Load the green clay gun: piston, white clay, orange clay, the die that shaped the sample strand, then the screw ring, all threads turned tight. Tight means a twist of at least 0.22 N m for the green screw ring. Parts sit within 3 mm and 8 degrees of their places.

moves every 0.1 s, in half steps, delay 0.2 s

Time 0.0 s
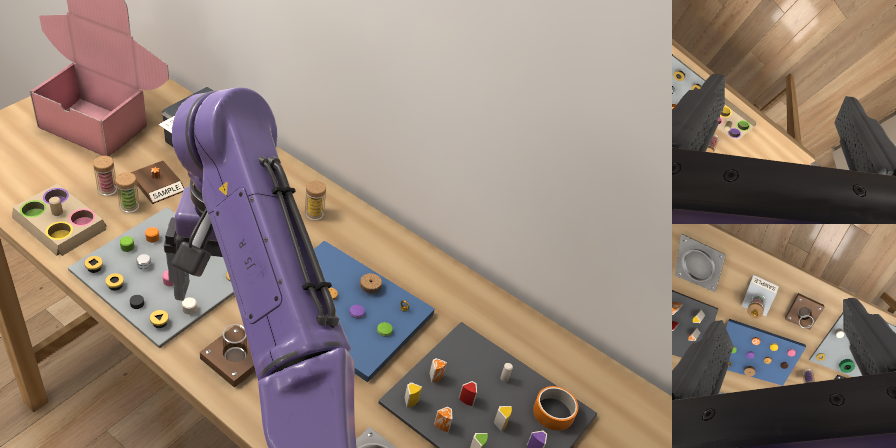C544 R478675399500600500400500510094e501649324 L361663430500600500400500509094e310613363

hold
B503500497
B512500488
B525499475
R502502505 B538499462
R505506508 B548498452
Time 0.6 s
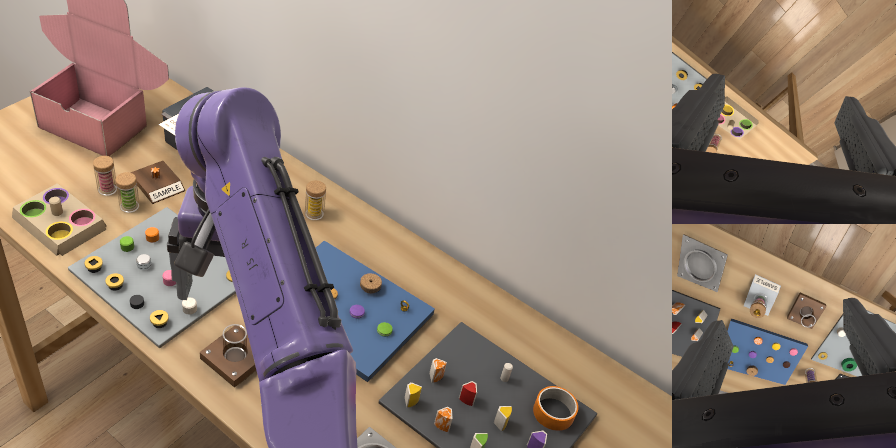C544 R480674398500600500401500513094e502649324 L364662433500600501401500512094e312613369

L506504507 B557497444
R502502501 B564496436
R503500497 L504498499 B569496433
L504500501 B571496431
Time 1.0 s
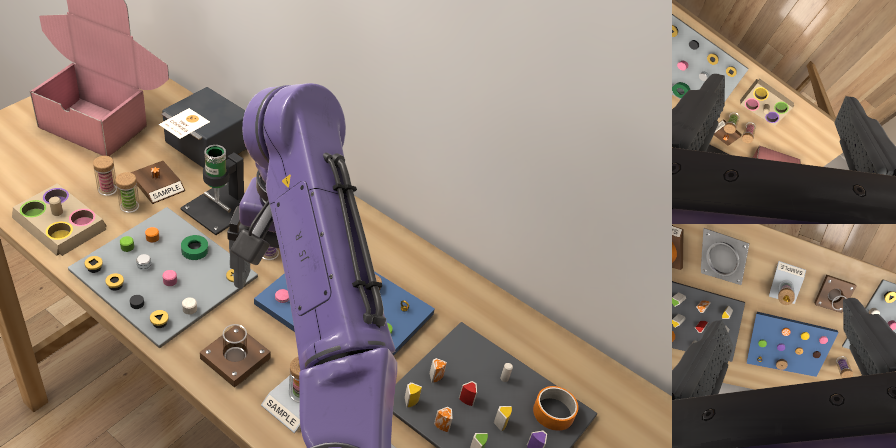C544 R501674403500600500404500530094e508650325 L393662457500600500404500529094e327613398

B571496431
B568496433
B562496439
B554497446
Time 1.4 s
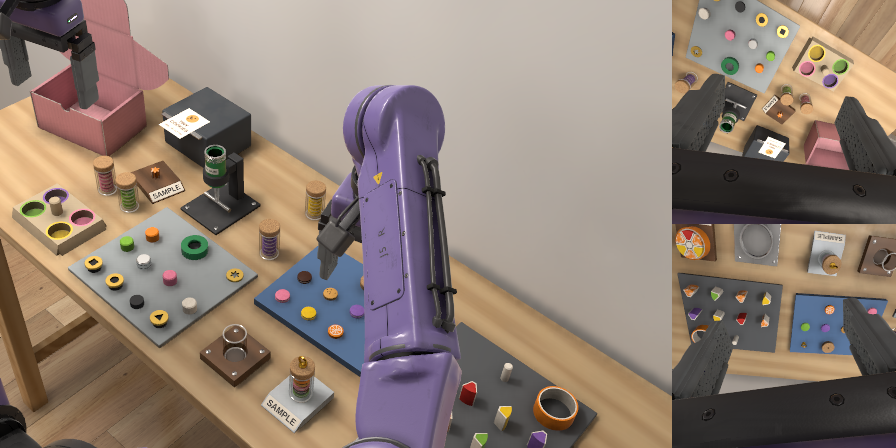C544 R522675405500600500411500545094e516650326 L424663476500600500411500545094e353613432

B544498457
B533499469
R494496500 B520499481
L492496497
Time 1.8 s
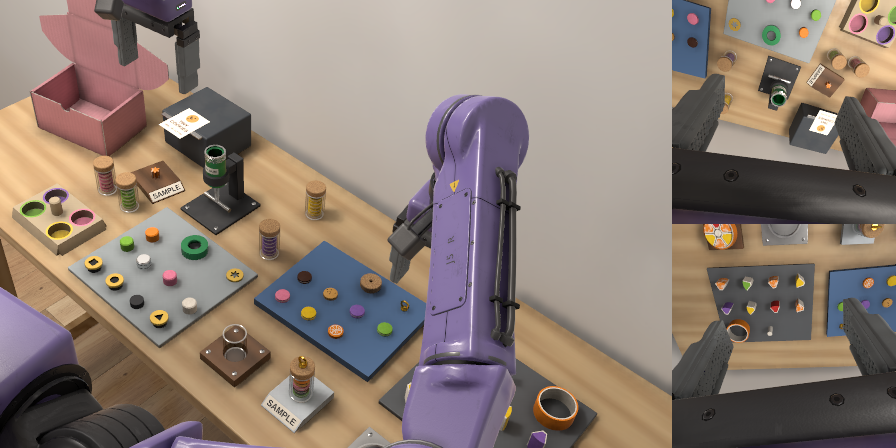C544 R537675402499600500417500556094e521650325 L450663486500600500417500556094e373613452

R494496500
hold
hold
L501502503
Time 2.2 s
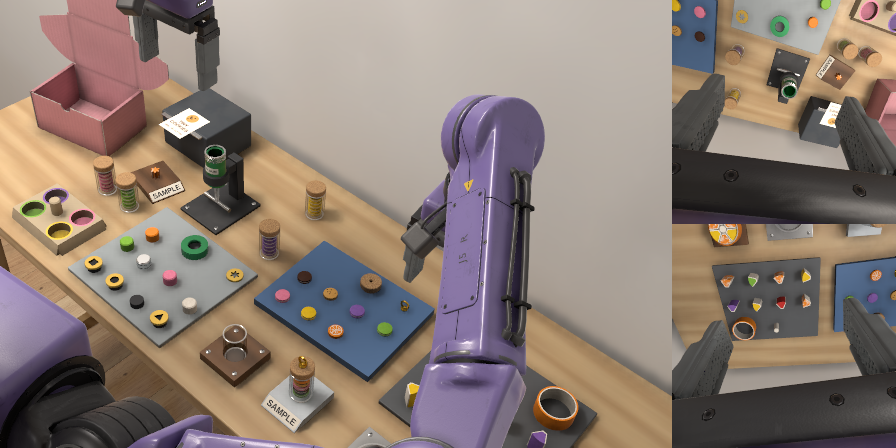C544 R538674402500600500418500557094e522649326 L451662487500600500418500557094e375613453

hold
hold
hold
hold
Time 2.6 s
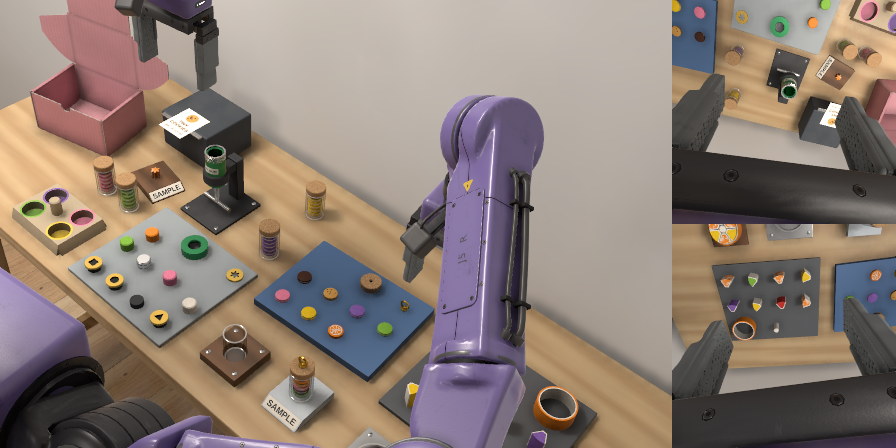C544 R538675402500600500418500557094e522649326 L452663487500600500418500557094e375613453

hold
hold
L495520496500500500460
L486542491500500500460
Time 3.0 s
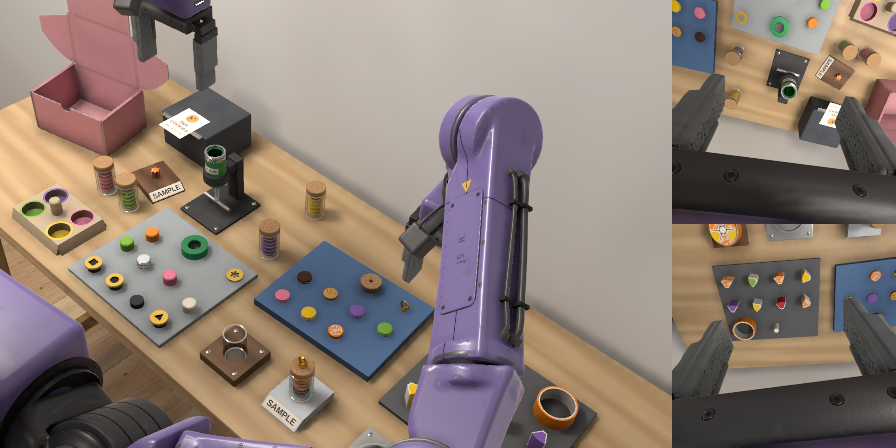C544 R538675402500600500418500557094e522649326 L452663487500600500418500557094e375613453

L476574485500500500460
L470596483500500500471
L469612480e467502515
L468620478
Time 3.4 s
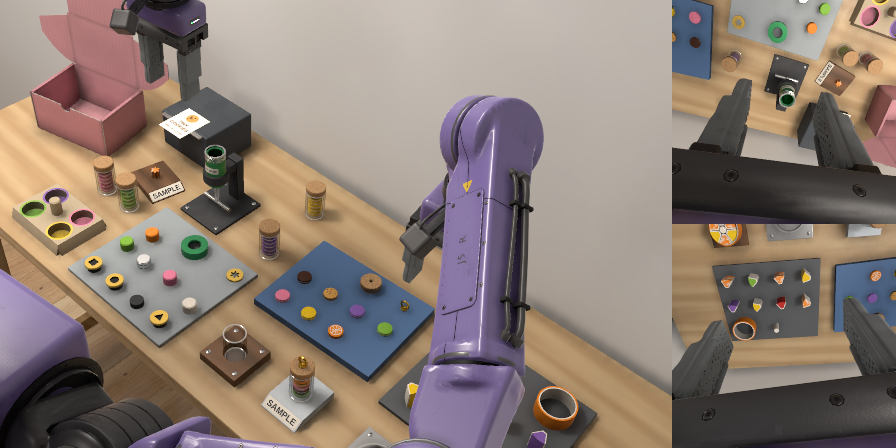C544 R538675402500600500418500557094e522649326 L449672485500600500418500557032e371612454

L470622478
L469624480
L469624480e496514522
L469626480e504518525
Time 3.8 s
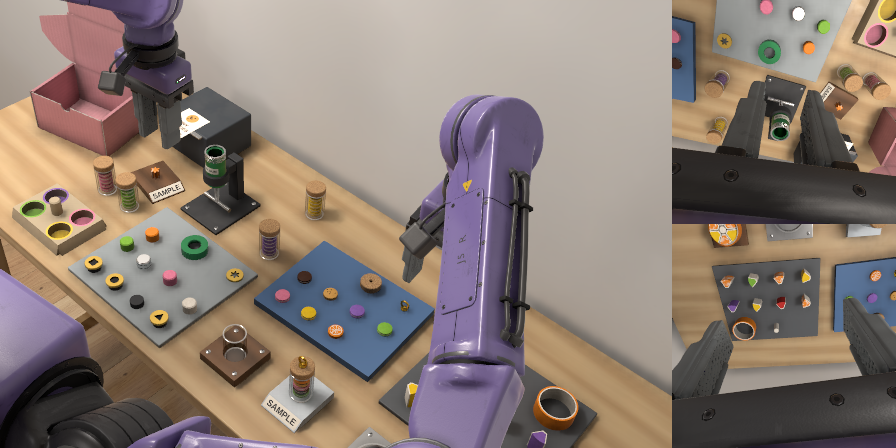C544 R538675402500600500418500557094e522649326 L444693481500600500418500557032e367613457

L471626481e510520525
L475626482e521522523
L476626483e530526524
L478622484
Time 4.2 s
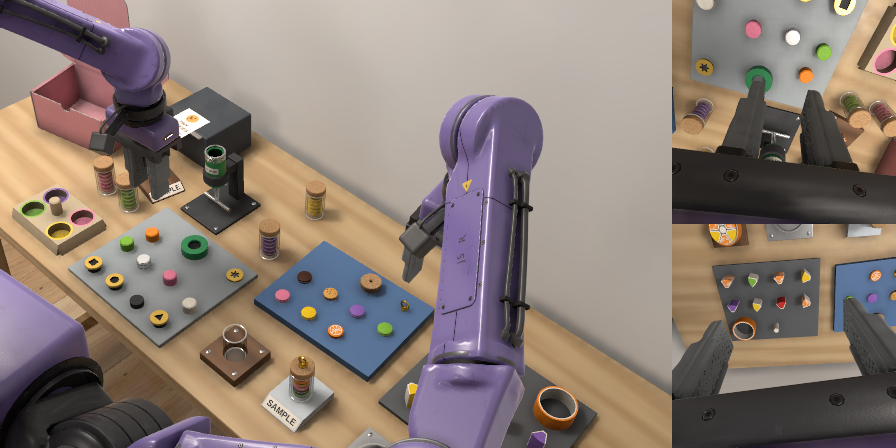C544 R538675402500600500418500557094e522649326 L439714478500600500418500557032e369616461

L481608487
L486588491
L493560495
L497536497
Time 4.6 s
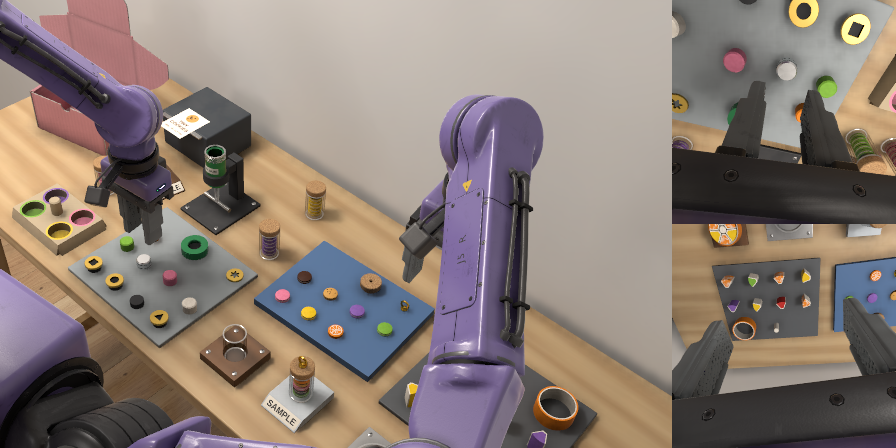C544 R538675402500600500418500557094e522649326 L436734476500600500418500557032e375621464

L498516499
hold
hold
L500500500
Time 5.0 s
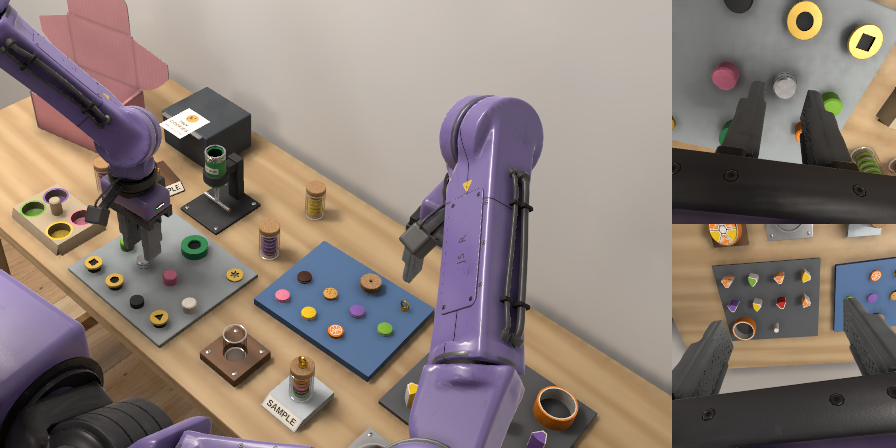C544 R538675402500600500418500557094e522649326 L435737476500600500418500557032e377622465

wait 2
L500512500
L498524499
L498534499
L498532499
L500524500
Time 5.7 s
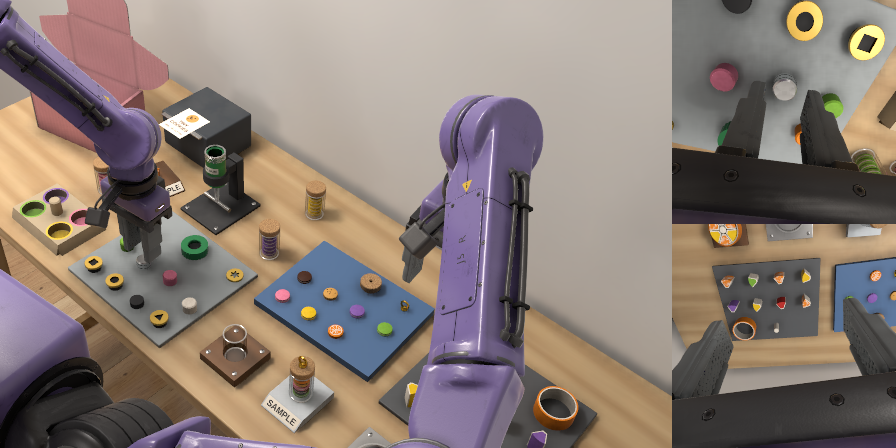C544 R538675402500600500418500557094e522649326 L435740476500600500418500557032e379624465

L500514500
hold
L500502500
hold
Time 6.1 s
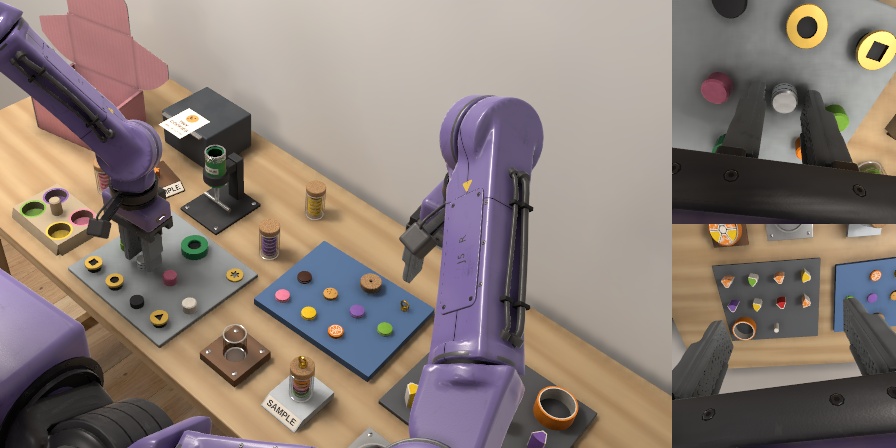C544 R538675402500600500418500557094e522649326 L435744476500600500418500557032e381625466

L500500500500500500487
hold
hold
hold
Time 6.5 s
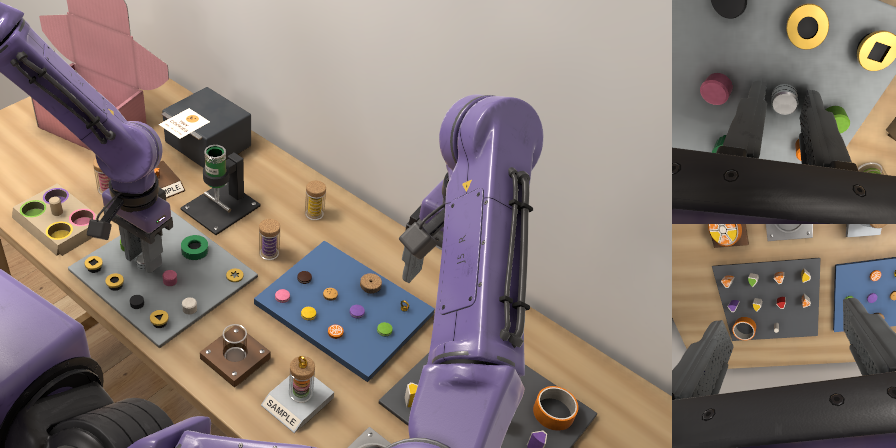C544 R538675402500600500418500557094e522649326 L435744476500600500418500557021e381625466

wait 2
L501478503
L504452508e468484501
L513418522e456478499
L523400536
L537392556
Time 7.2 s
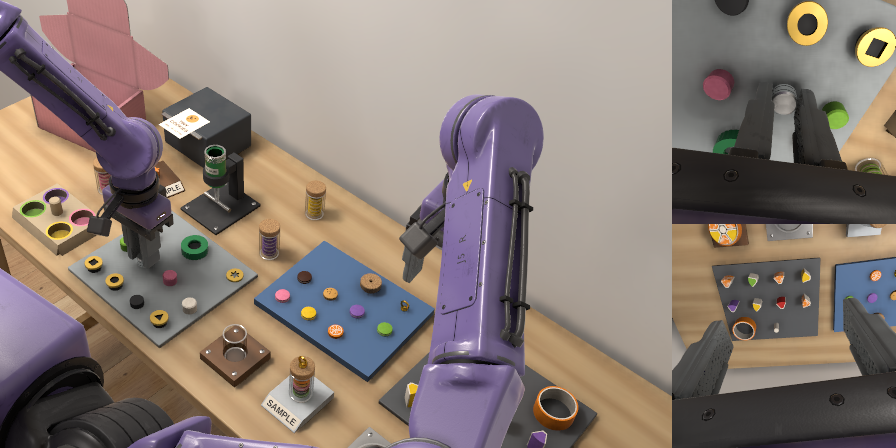C544 R538675402500600500418500557094e522649326 L436739476500600500418500557021e377623466

L547394570498500499500
L556404585
L564418594
L569434602
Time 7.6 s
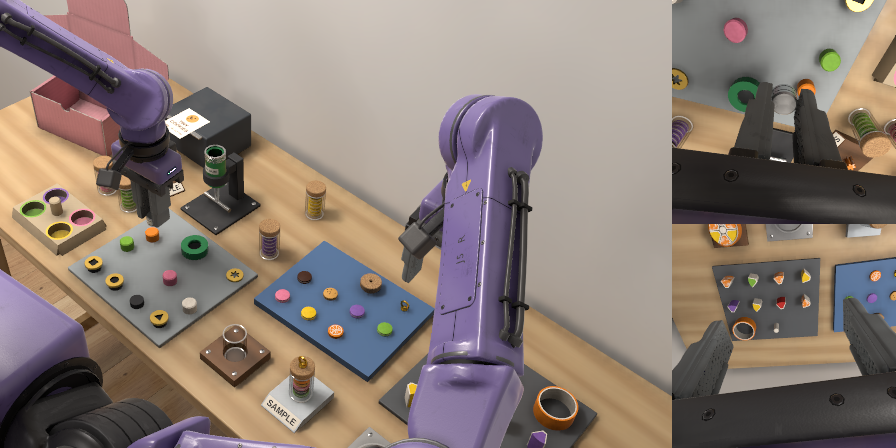C544 R538675402500600500418500557094e522649326 L443720487500600500418501557021e374622466

L572450605e558554523
L565468596e559562524
L556484580e554562520
L537496556
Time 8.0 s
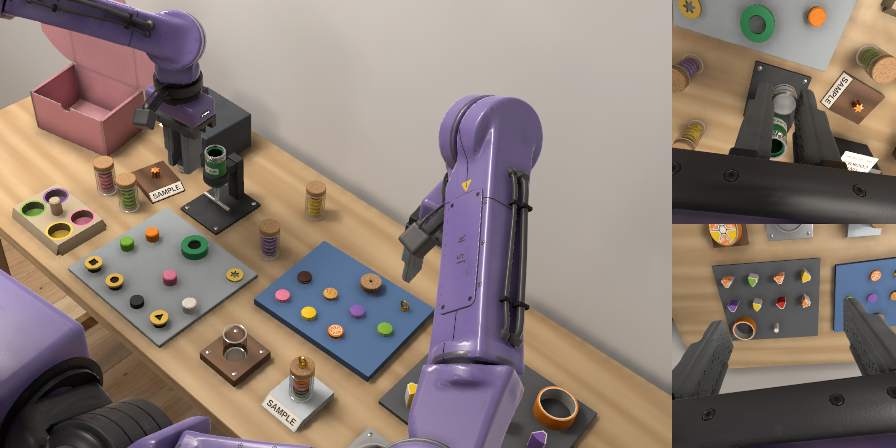C544 R538675402500600500418500557094e522649326 L453711502500600499418501557021e382630469

L522500534503500499500
L510502514
L504500506
hold
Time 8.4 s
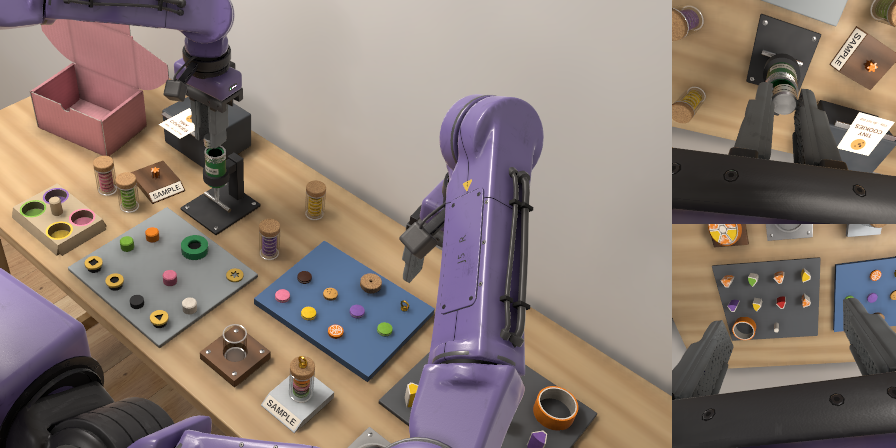C544 R538675402500600500418500557094e522649326 L459710511500600499418501557021e388636471

hold
hold
hold
L500512500
L503522499
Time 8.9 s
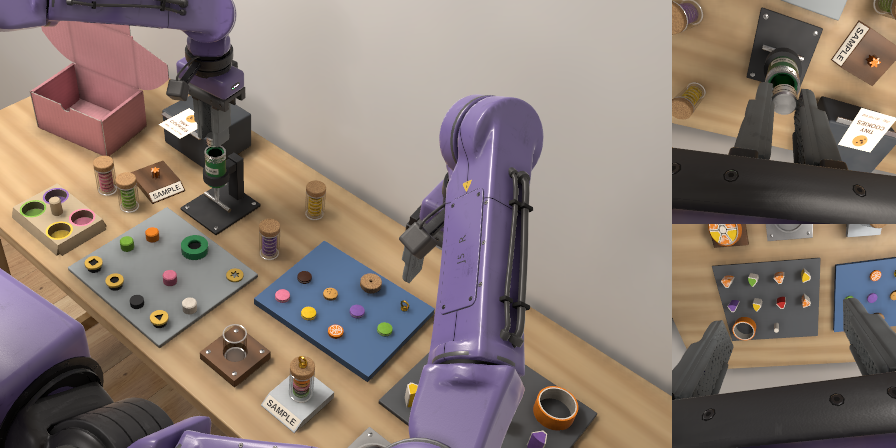C544 R538675402500600500418500557094e522649326 L460710512501600500418501557021e388636471

L503532499
L502530501
L500522500
L500514500500500500511
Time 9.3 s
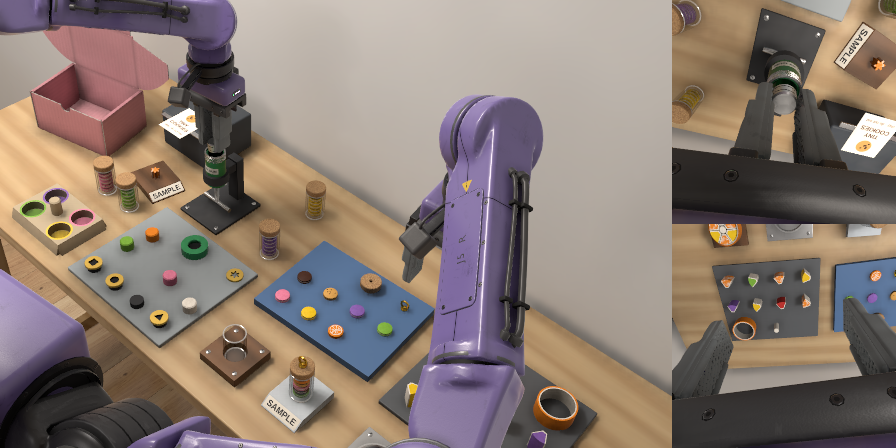C544 R538675402500600500418500557094e522649326 L460714512500600500418501557021e389638471

hold
hold
hold
hold
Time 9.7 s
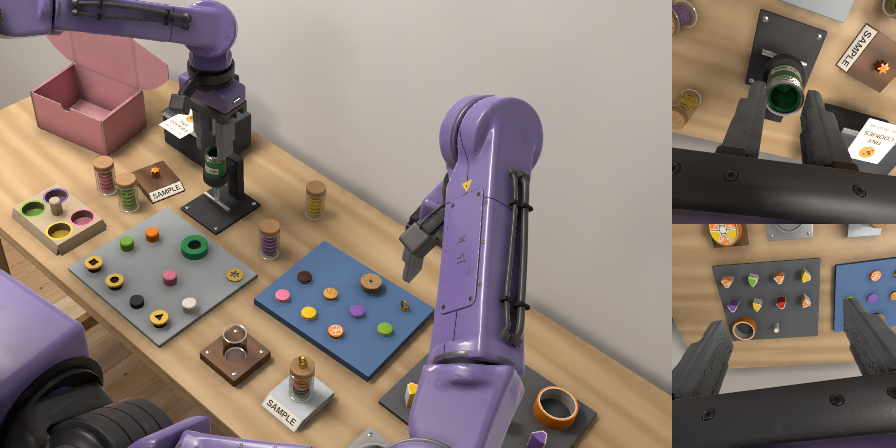C544 R538675402500600500418500557094e522649326 L460716512500600500418501557032e389639472

hold
L498494482500494500500
L495488460502488501500
L495492428502484501500
L493500402500484500500
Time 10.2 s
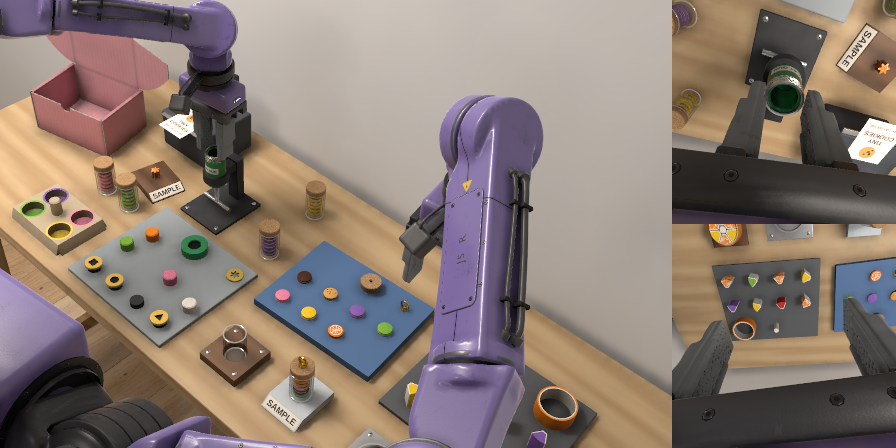C544 R538675402500600500418500557094e522649326 L460716511500600500417501556032e389637471

L491514384500484500500e485446465
L490522377498484499500
L490530375500482500500
L490534375497482501500
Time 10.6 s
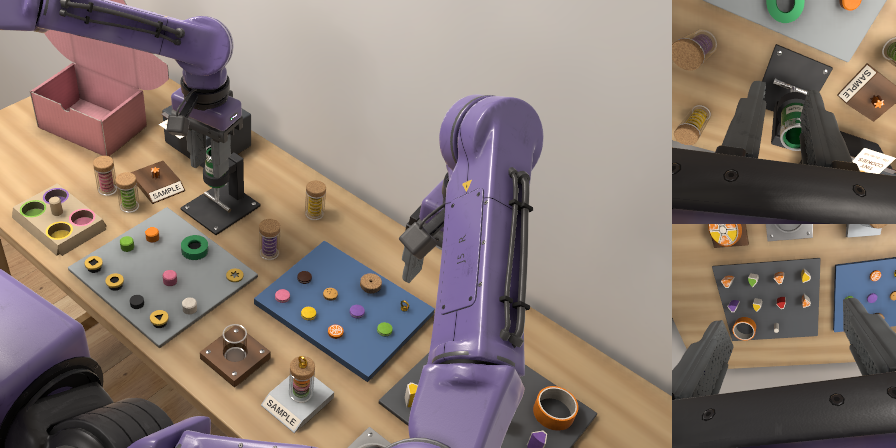C544 R538675402500600500418500557094e522649326 L459716492500600501412500547032e387627465

L490540377499482502500
L490546381497482501500
L491554386500482500500e527484455
L492562393498484499500e532494459
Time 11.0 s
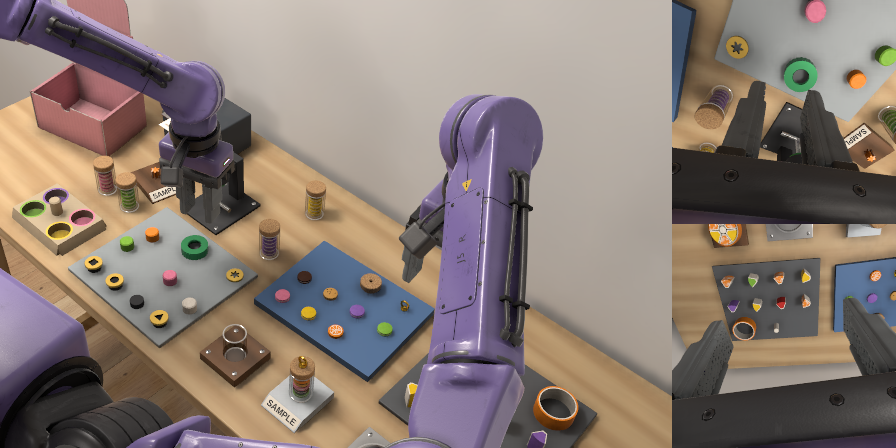C544 R538675402500600500418500557094e522649326 L457722474500600501408500539032e389621456

L493566414498484499500e536504464
L495562438498484499500e536510473
L497548467
L497532484500494500500
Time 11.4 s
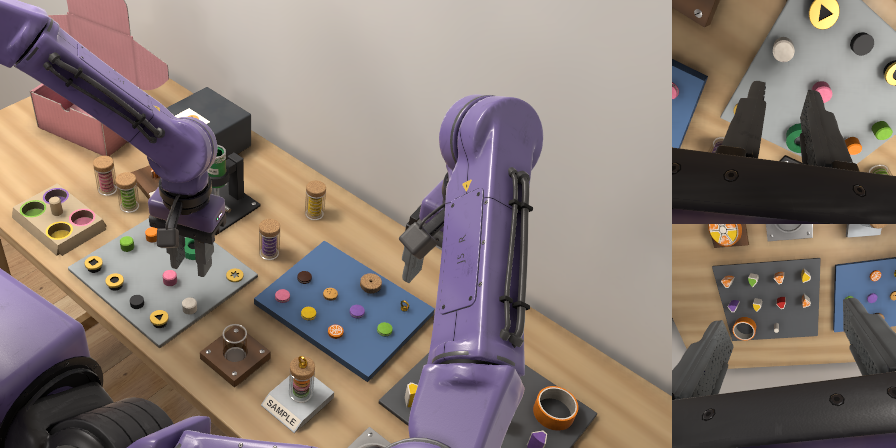C544 R538675402500600500418500557094e522649326 L456732457500600500404500529032e395621450

hold
hold
hold
hold
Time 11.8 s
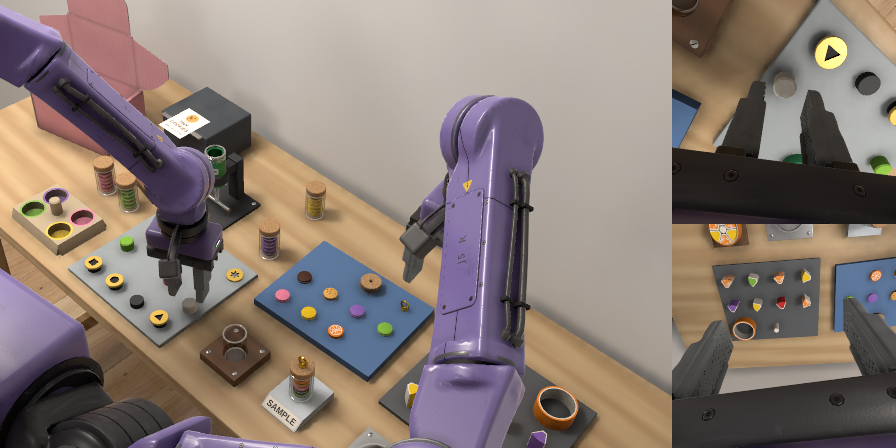C544 R538675402500600500418500557094e522649326 L456737454500600500403500525032e397622449

L500512500
L500524500
L498532499
L500530500
L500522500
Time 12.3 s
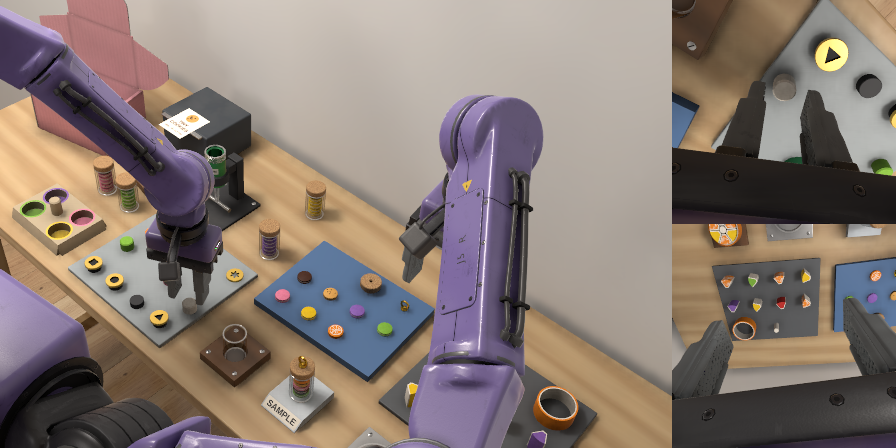C544 R538675402500600500418500557094e522649326 L456740454500600500403500526032e399624449

L500514500
hold
hold
hold
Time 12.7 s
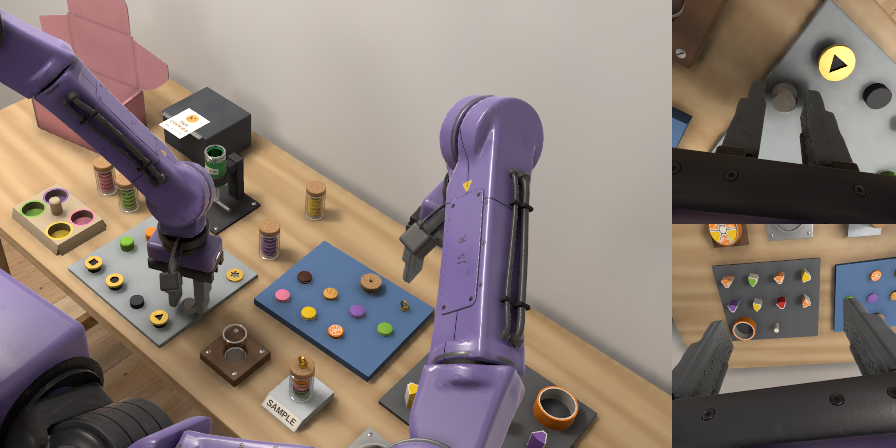C544 R538675402500600500418500557094e522649326 L456743454500600500403500526032e400625449

L500500500500500500487
hold
hold
hold
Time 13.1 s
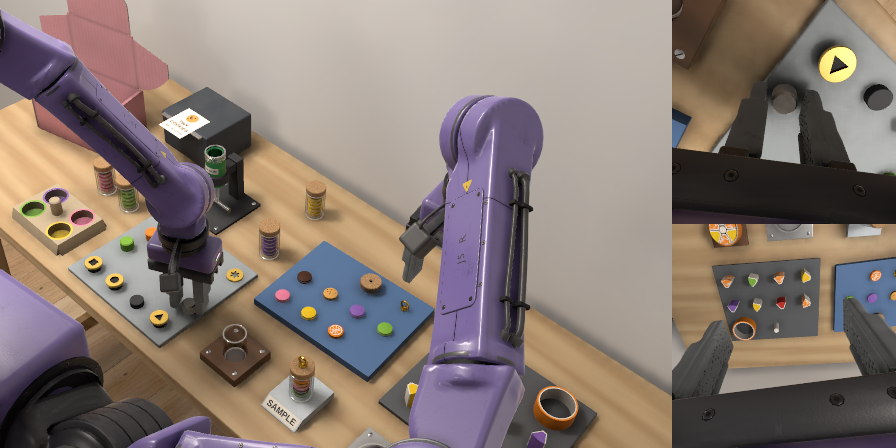C544 R538675402500600500418500557094e522649326 L456743454500600500403500526021e400625449

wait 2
L499478504
L500454511
L501422532
L503406555498500499500
L505400579e443480534
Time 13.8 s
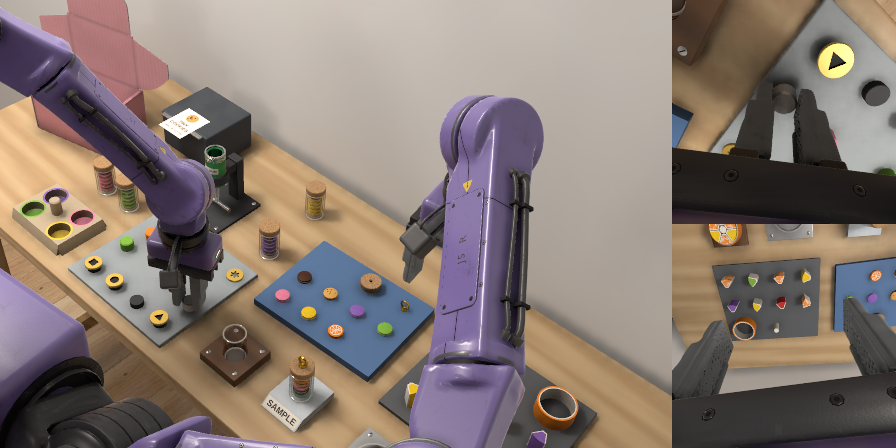C544 R538675402500600500418500557094e522649326 L456739455500600500403500526021e397623449

L507406596e449492541
L508416612e459502542
L507426620e472512541
L507438626e485522541
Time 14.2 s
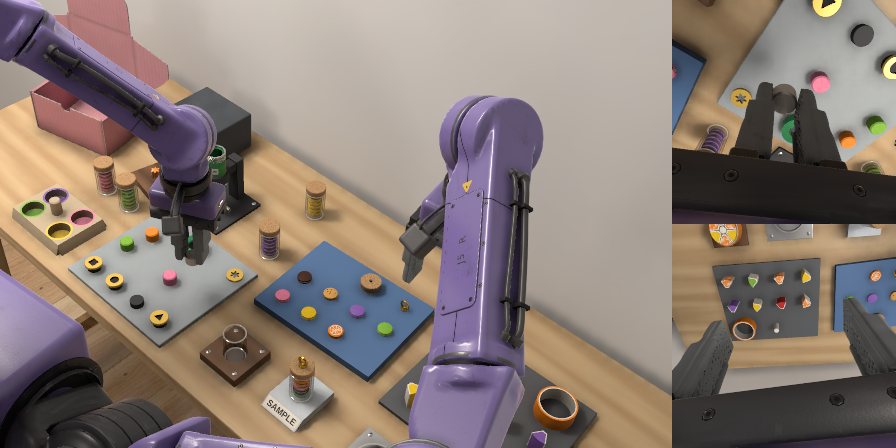C544 R538675402500600500418500557094e522649326 L457721470501600499403501526021e388620455

L507448631e495534543
L510460636e505544544
L510472636e513554545
L509484620
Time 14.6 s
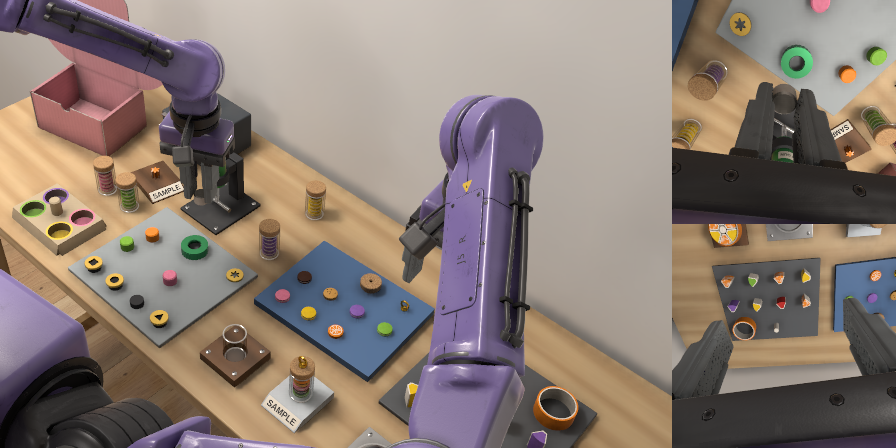C544 R538675402500600500418500557094e522649326 L458712492500600499403501526021e387625462

L506494600
L506500566
L503502539
L502502518
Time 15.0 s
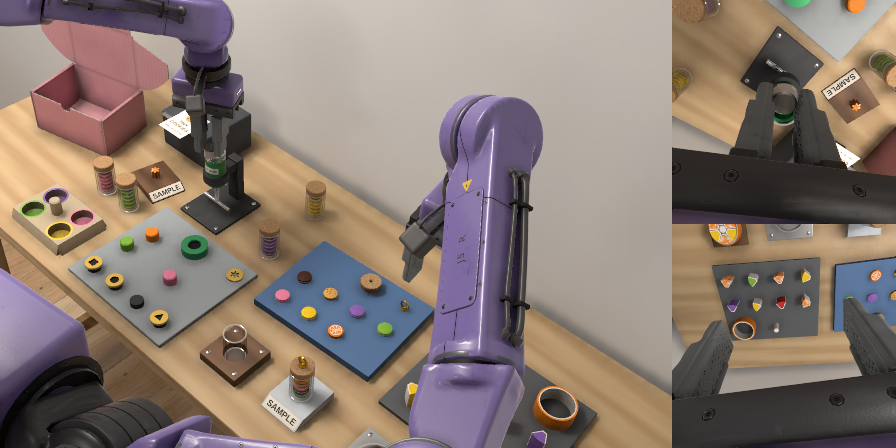C544 R538675403500600500418500557094e522649326 L459710510500600499403500525021e390634468

hold
hold
hold
L501510498
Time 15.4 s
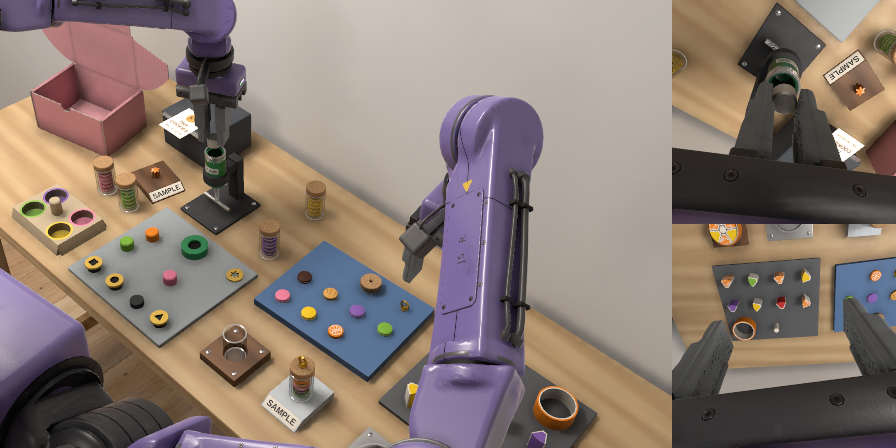C544 R538675402500600500418500557094e522649326 L460710512500600499403500526021e390636469

L501520496
L501528496
L503526499
L500520500
L500514500500500500511
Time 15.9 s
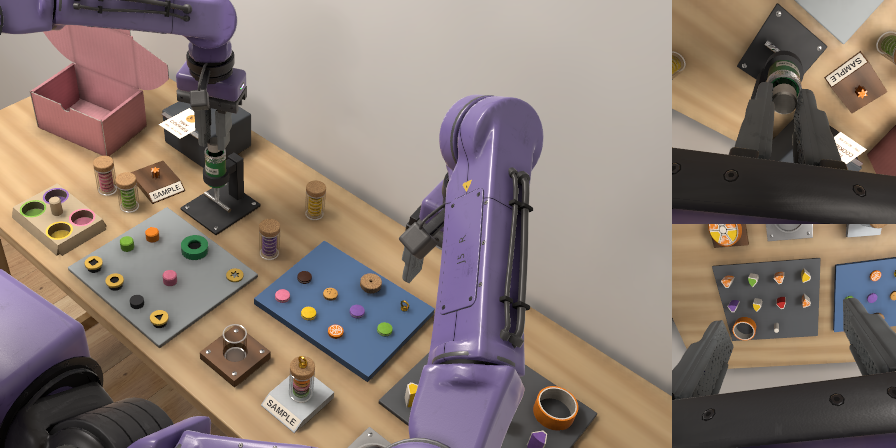C544 R538675402500600500418500557094e522649326 L460714512500600499403500526021e391637469

hold
hold
hold
hold
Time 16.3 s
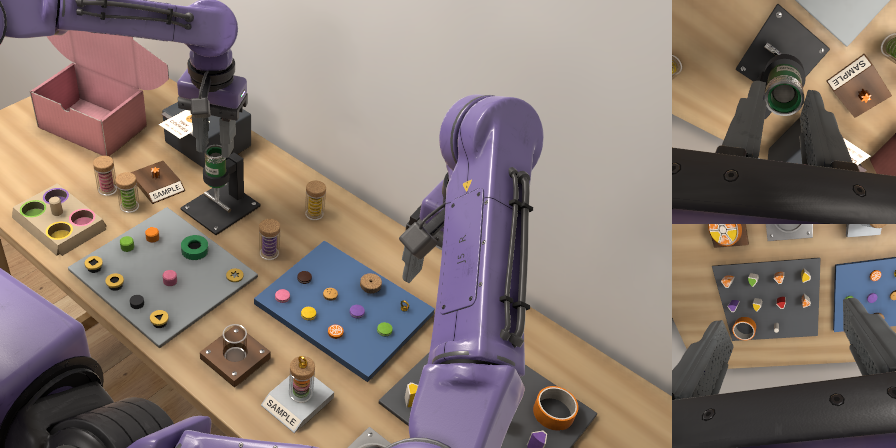C544 R538675402500600500418500557094e522649326 L460716512500600499403500526032e391637469

hold
L487494489
L473492475502500501500
L448500455
L430518440e438440488
L419540432
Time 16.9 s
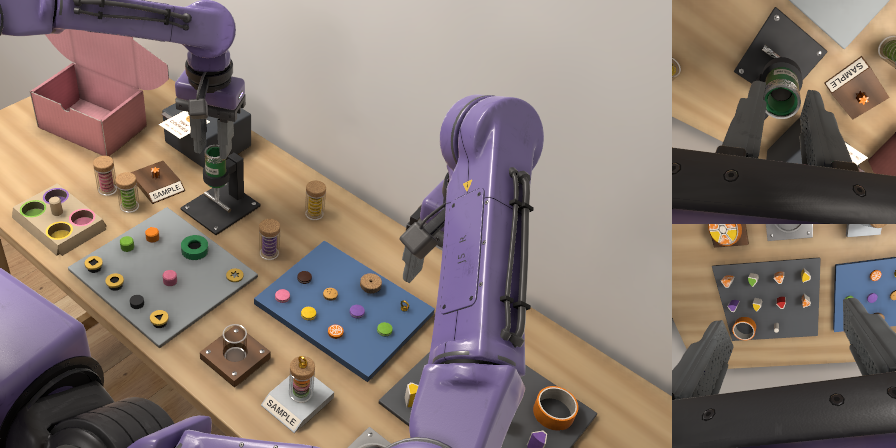C544 R538675403500600500418500557094e522649326 L457715508500600500403500526032e388632468

L417556431
L423570436
L432580441
L449580454
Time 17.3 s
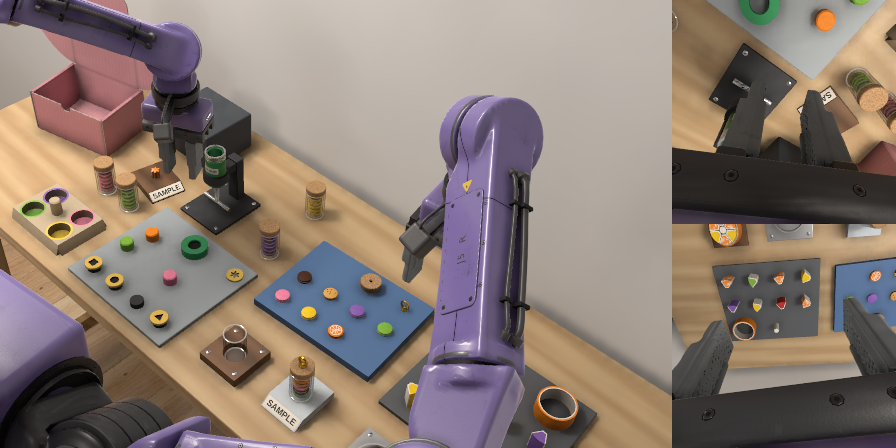C544 R538675402500600500418500557094e522649326 L445721499500600501403500525032e378624466

L464572470
L480552484
L490534492
L497516497
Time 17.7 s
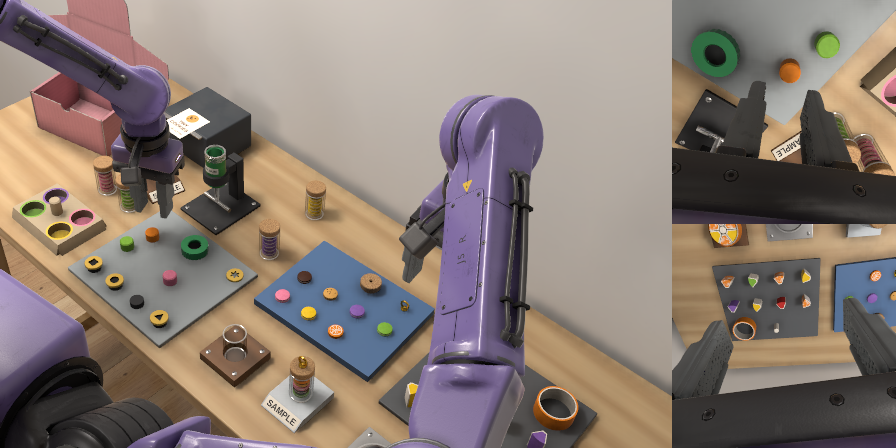C544 R538675402500600500418500557094e522649326 L436735491500600500403500525032e378624466

hold
L500502500
hold
hold
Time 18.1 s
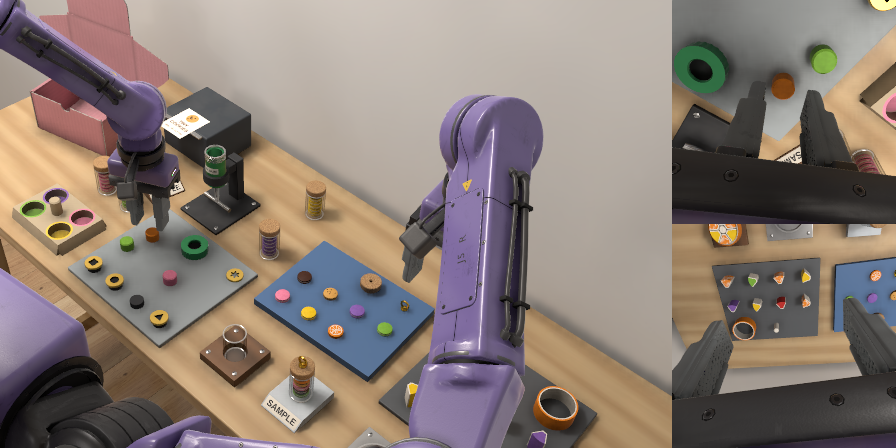C544 R538675402500600500418500557094e522649326 L436737491500600500403500525032e379625467

L502512501e499510508
L502524501e504516512
L502532501e508520514
L501530503e510514508
L499522502
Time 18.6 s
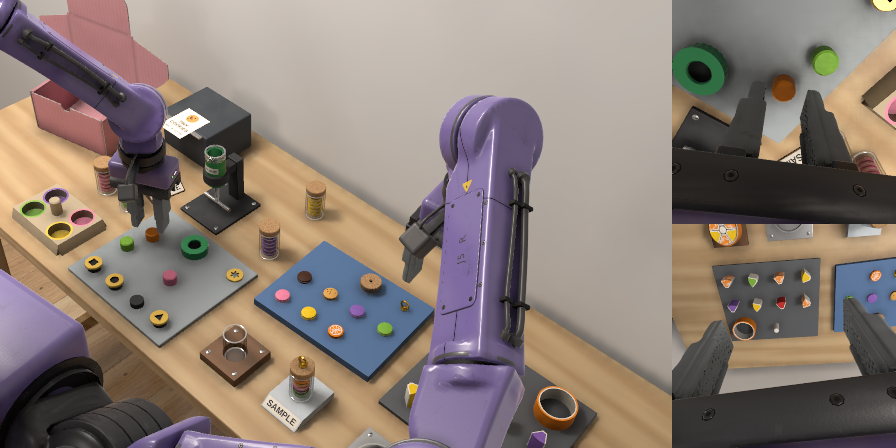C544 R538675402500600500418500557094e522649326 L436740491500600500403500526032e380627468

L500514500
hold
hold
hold
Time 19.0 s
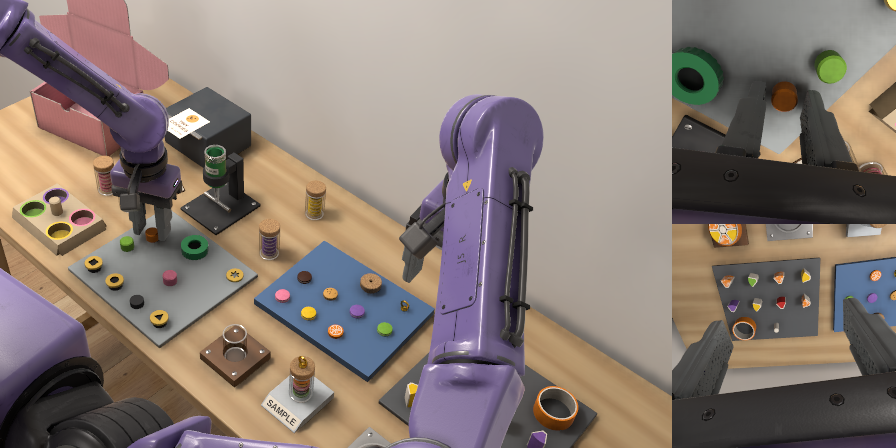C544 R538675402500600500418500557094e522649326 L436744491500600500403500526032e381629469

L500500500501500498487
hold
hold
hold
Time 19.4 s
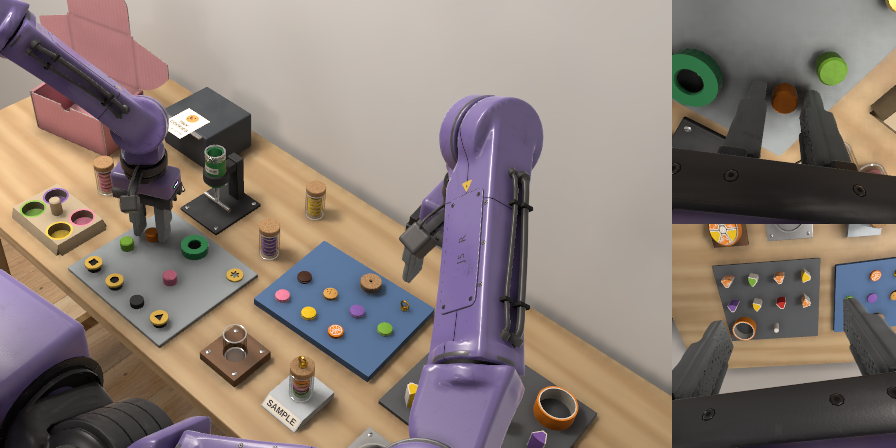C544 R538675402500600500418500557094e522649326 L436744491500600500403500526021e381629469

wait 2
L499480502497500501500
L501456503
L508424507
L513402511
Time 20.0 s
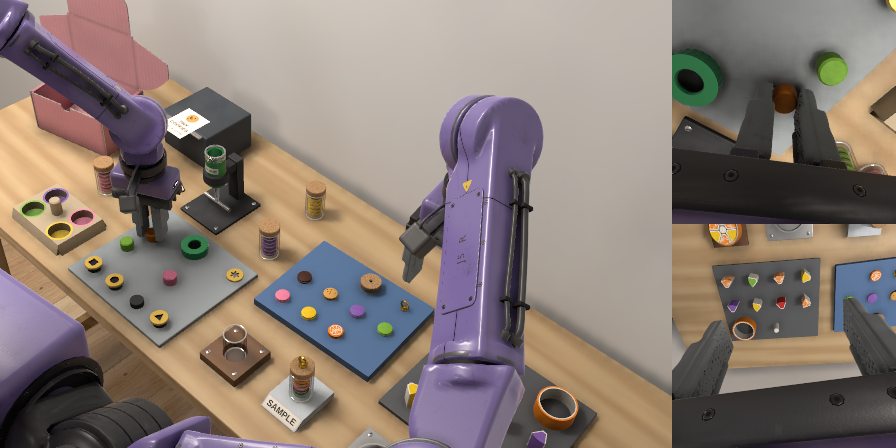C544 R538675402500600500418500557094e522649326 L436742491500600500403500525021e380628469

L524390522
L533386531
L548394543e502496494
L560406552e520512503
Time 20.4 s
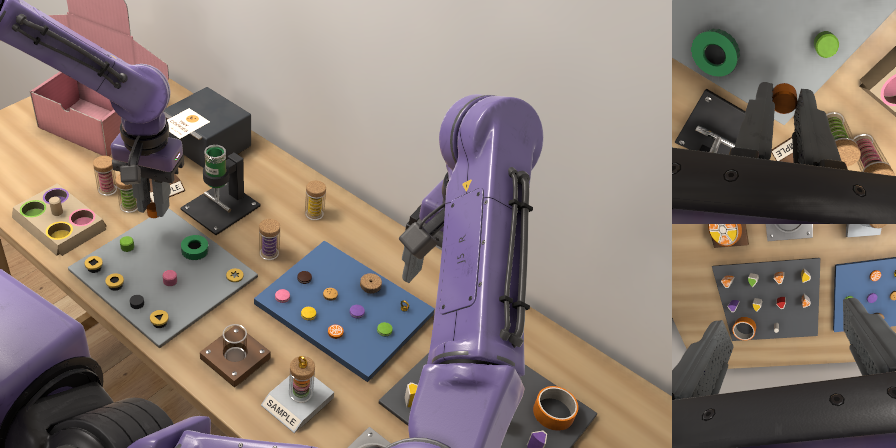C544 R538675402500600500418500557094e522649326 L439726493500600500403500526021e376622465

L573426563e543532511
L579446569e563548515
L576472566e568560517
L564494558e562562516
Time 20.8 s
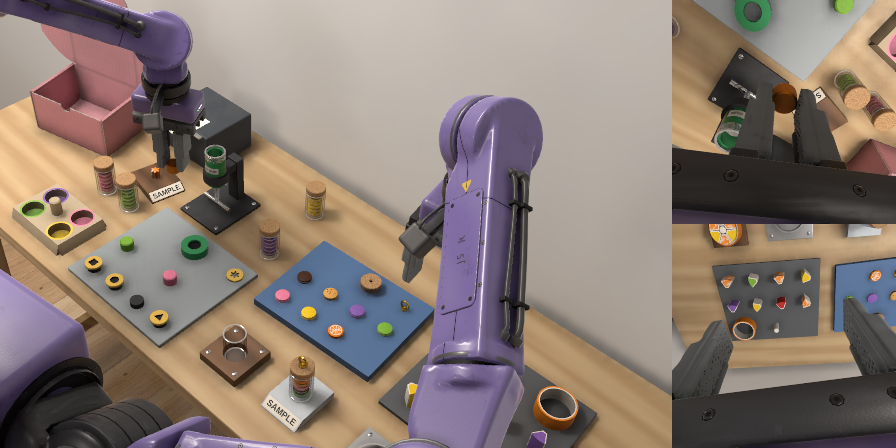C544 R538674402500600500418500557094e522649326 L450710504500600499403500525021e381626466

L545506540
L527508525
L511506510
hold
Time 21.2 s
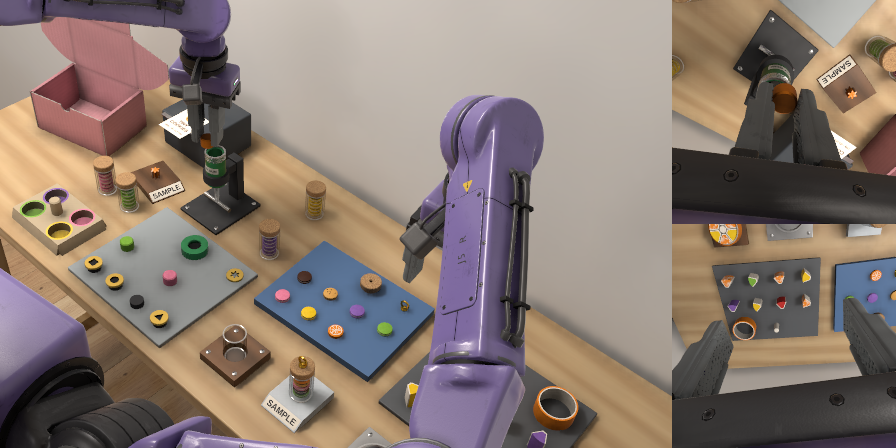C544 R538675402500600500418500557094e522649326 L459709511500600499403500526021e390635469

hold
hold
L500500500
hold
L500506500
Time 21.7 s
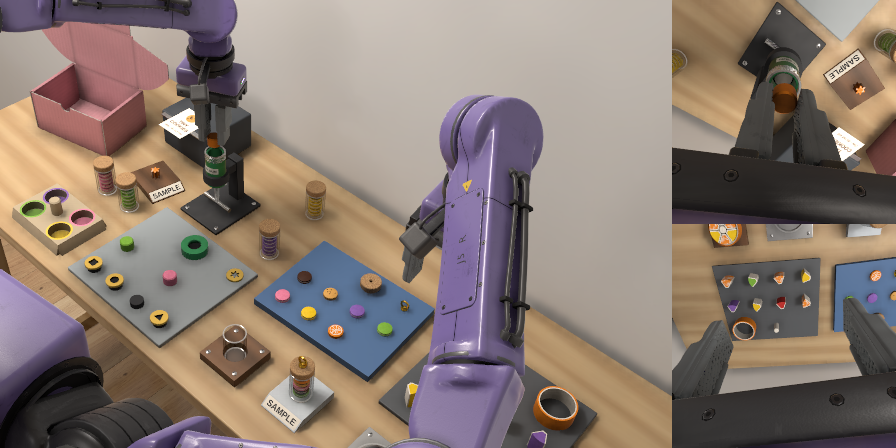C544 R538675402500600500418500557094e522649326 L460710512500600499403500526021e391636469

L501516498
L501526498
L500528500
L500524500
L500518500
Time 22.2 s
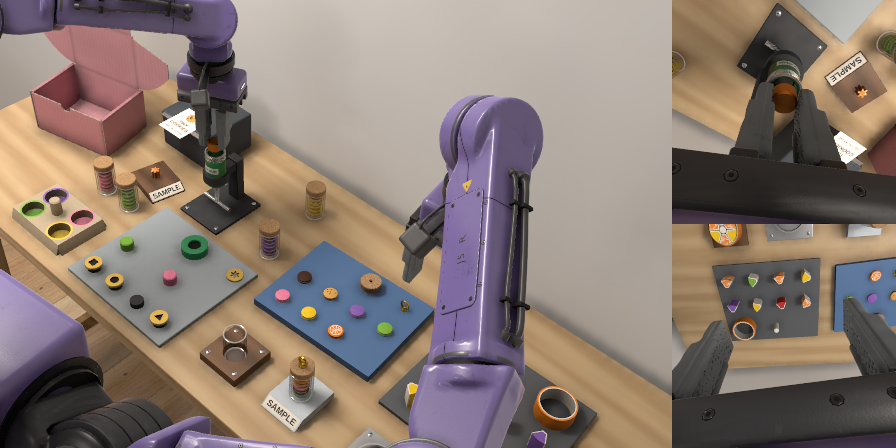C544 R538675402500600500418500557094e522649326 L460713512500600499403500526021e391637469

L500510500500500500517
hold
hold
hold
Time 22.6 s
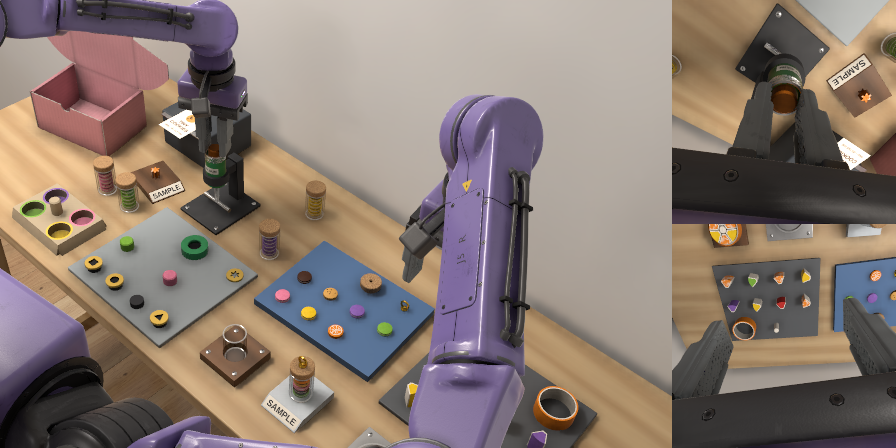C544 R538675402500600500418500557094e522649326 L460716512500600499403500526038e392637469

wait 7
L504494484502500501500
L509490465
L517496436
L523508413
L529524398
